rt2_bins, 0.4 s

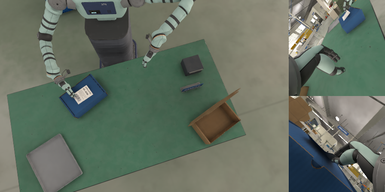R 600 -201 101, 62 44 -65, 51 40 76, 0, tips 13 37 104, 17 46 105, 3 45 105. L 405 278 136, 6 -5 -100, -82 57 -8, 27, tips 13 -19 104, 17 -59 105, 4 -59 105. Base. Camera 913 242 1259, -25 1 -97, 4 100 0

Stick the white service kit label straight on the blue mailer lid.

0 129 126 130 137 135 134 255 128 128 128 128 128 128 128 128 128 128 128 128 128 128 128 169 128 128 128 128 128 128 128 128 128 128 128 128
